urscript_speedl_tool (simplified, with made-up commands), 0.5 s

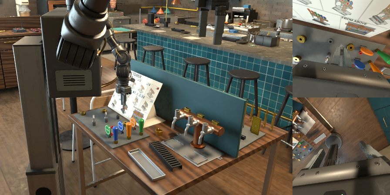R 178 126 808, 0 100 0, 15 0 -99, 110. L -127 685 1663, 0 100 0, 59 0 -80, 9. Base. Camera 817, 1 36 93, 100 -2 0

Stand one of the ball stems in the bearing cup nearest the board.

right: speedl(in_tool([0.000, 0.000, 0.000, 0.00, 0.00, 0.00]), a=5)
right: rq_move(0)
left: speedl(in_tool([0.076, 0.264, -0.113, 0.00, 0.00, 0.00]), a=5)
left: rq_move(238)
set_base([0.000, 0.000, 0.000])
